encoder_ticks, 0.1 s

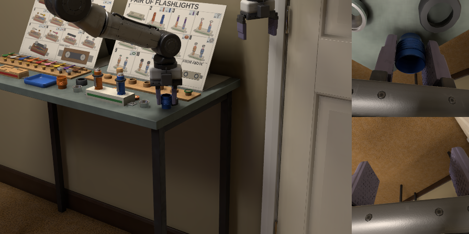R joints -48 3 0 132 0 -84 0, 103 -250 207, 0 -3 -100, 4 -100 3, 94. L joints -4 21 -77 89 0 -68 63, 81 58 32, 0 0 -100, -25 -97 0, 35. Torso joints 761. Base. Camera -1505 541 609, 89 -29 -36, -31 -95 -1
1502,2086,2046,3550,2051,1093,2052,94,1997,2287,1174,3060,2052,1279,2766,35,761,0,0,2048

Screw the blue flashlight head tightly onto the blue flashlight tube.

1502,2086,2045,3550,2050,1092,2052,94,1991,2324,1196,3145,2071,1239,2801,25,760,0,0,2048
